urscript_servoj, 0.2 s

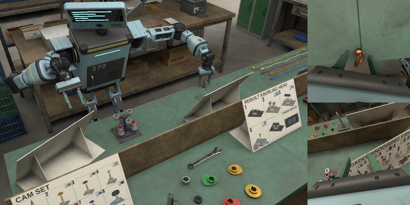R joints 107 64 -56 116 67 -85 -136, 560 -334 335, 71 3 -70, 5 -100 0, 50. L joints 83 90 -75 87 -89 74 -22, 374 634 40, -2 0 -100, -31 -95 1, 56. Torso joints 431. Base. Camera 1640 -552 1130, -69 41 -60, 51 86 0
servoj([1.8687, 1.1207, -0.9752, 2.0216, 1.1628, -1.4776, -2.3751]) # right
rq_move(138) # right
servoj([1.4422, 1.5724, -1.3146, 1.5104, -1.5526, 1.2964, -0.3834]) # left
rq_move(124) # left
set_torso([0.431])
set_base([0.000, 0.000, 0.0000])

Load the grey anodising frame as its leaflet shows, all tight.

servoj([1.4123, 1.5593, -1.3330, 1.4994, -1.5590, 1.2426, -0.3815]) # left
set_base([0.000, 0.000, 0.0001])
